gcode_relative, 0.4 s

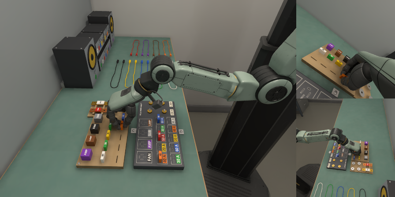R 323 -540 40, 2 -5 -100, 38 -92 5, 2, tips 19 47 148, 31 68 150, 8 69 149, -13 48 76. Base. Camera 692 -286 525, -72 -29 -63, -39 92 2

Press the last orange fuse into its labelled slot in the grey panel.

G91 G1 X-13.3 Y33.9 Z34.9 A0.0 B0.0 C0.0 S0.0
M100 (ring) 0.0 1.1 -4.1
